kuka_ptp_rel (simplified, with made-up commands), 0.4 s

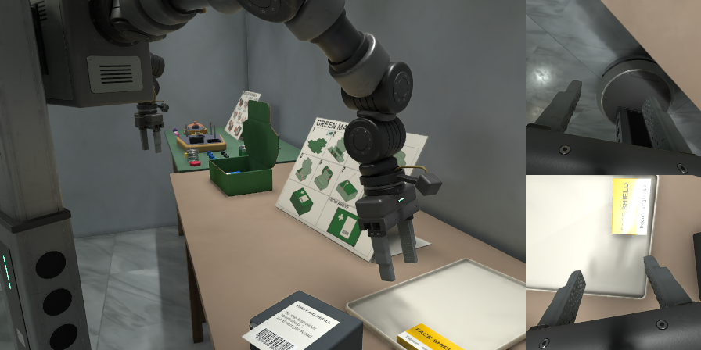R joints 71 102 -112 96 -48 -15 -4, 196 -739 887, 1 -25 -97, -100 4 -2, 67. L joints 89 38 -114 131 -72 -17 1, 372 248 933, 1 0 -100, 0 -100 0, 70. Torso joints 827. Base. Camera -381 -977 1200, 71 66 -26, 67 -74 -2

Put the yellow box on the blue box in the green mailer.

R: PTP_REL {A1 -4.04, A2 -6.36, A3 -7.52, A4 -18.47, A5 8.16, A6 12.20, A7 6.58}
L: PTP_REL {A1 -0.01, A2 0.04, A3 0.01, A4 -0.10, A5 0.04, A6 0.05, A7 -0.14}
